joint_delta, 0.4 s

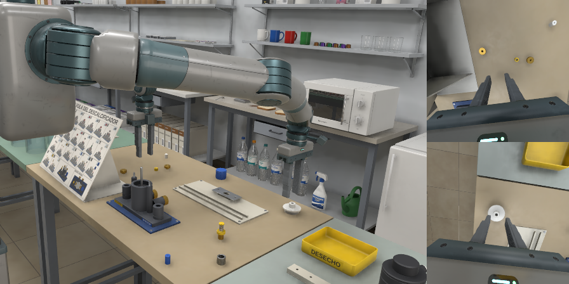R joints 84 30 -113 57 -80 66 -64, 752 -318 73, 0 0 -100, -100 0 0, 42. L joints 90 42 -116 112 -100 66 -17, 537 220 101, 0 0 -100, 100 1 0, 39. Torso joints 862. Base. Camera -276 -1027 590, 66 70 -28, 74 -67 5

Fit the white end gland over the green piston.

R486490504471503496481500 B500500500
